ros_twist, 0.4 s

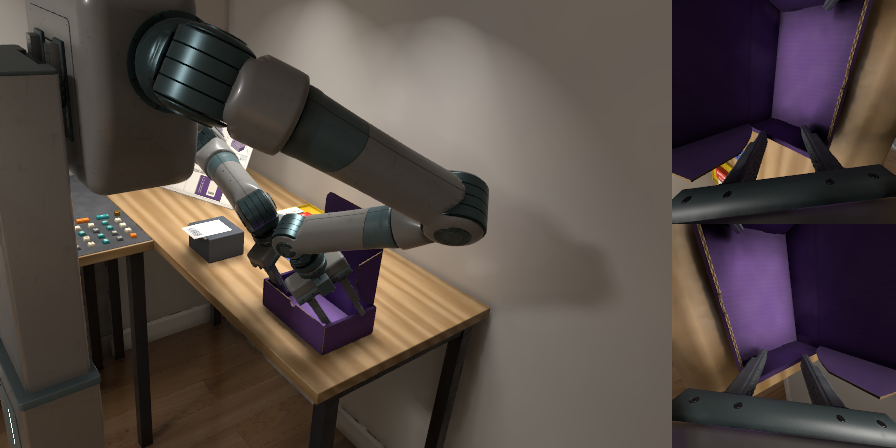R 450 -159 66, 52 -15 -84, 79 -28 54, 62. L 451 48 67, 51 14 -85, -81 -26 -53, 62. Base. Camera -283 -891 766, 62 67 -42, 76 -64 10

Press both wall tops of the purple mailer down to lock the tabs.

right_twist: {linear: {x: -0.008, y: 0.036, z: 0.074}, angular: {x: 0.12, y: 0.05, z: -0.02}}
right_gripper: {position: 0.060}
left_twist: {linear: {x: -0.010, y: -0.035, z: 0.076}, angular: {x: -0.09, y: 0.04, z: 0.02}}
left_gripper: {position: 0.060}
cmd_vel: {linear: {x: 0.000, y: 0.000}, angular: {z: 0.000}}
